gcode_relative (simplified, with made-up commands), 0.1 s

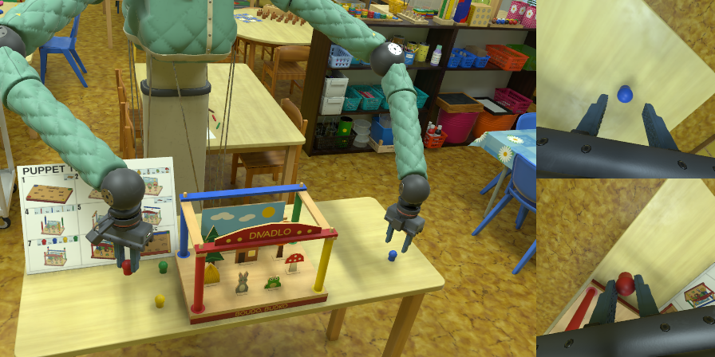R 918 -320 215, 0 0 -100, -63 -78 0, 26. L 852 509 67, 0 0 -100, 92 39 0, 50. Camera 1790 -391 1006, -77 35 -53, 35 93 11

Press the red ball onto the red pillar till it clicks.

T1 G91 G1 X1.2 Y19.1 Z13.9 A0.1 B0.2 C-1.5 S0.0
T2 G91 G1 X0.0 Y0.1 Z0.0
